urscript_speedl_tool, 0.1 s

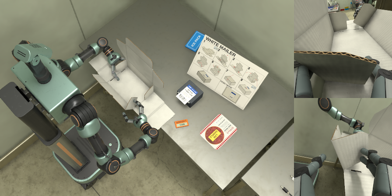R -170 1826 724, -58 17 80, 71 -37 59, 86, tips 0 -52 145, 12 51 146, -12 51 146. L -209 1846 983, 61 41 -67, -78 17 -60, 109, tips 0 64 146, 12 -61 146, -12 -63 146. Base. Camera 2672, -3 92 40, 100 4 0

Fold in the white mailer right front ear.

speedl(in_tool([-0.014, -0.087, -0.169, -0.18, 0.10, 0.53]), a=5) # right
rq_move(82) # right
set_thumb([0.000, 0.000, 0.000]) # right
set_index([0.000, 0.000, 0.000]) # right
set_middle([0.000, 0.000, 0.000]) # right
speedl(in_tool([0.000, 0.000, 0.000, 0.00, 0.00, 0.00]), a=5) # left
rq_move(38) # left
set_thumb([0.000, 0.000, 0.000]) # left
set_index([0.000, 0.000, 0.000]) # left
set_middle([0.000, 0.000, 0.000]) # left
set_base([0.000, 0.000, 0.00])
